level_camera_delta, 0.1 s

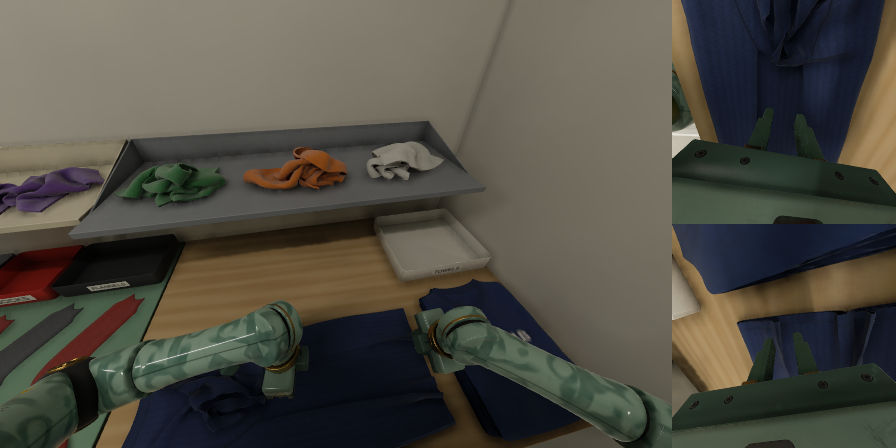R 204 573 233, -7 94 33, 19 34 -92, 26. L -96 554 157, 1 100 0, -2 0 100, 30. Base. Head 0 40. Camera 640, 0 64 77, 100 0 0

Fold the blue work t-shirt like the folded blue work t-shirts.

R500500500 L497500499500498500500 B500500500
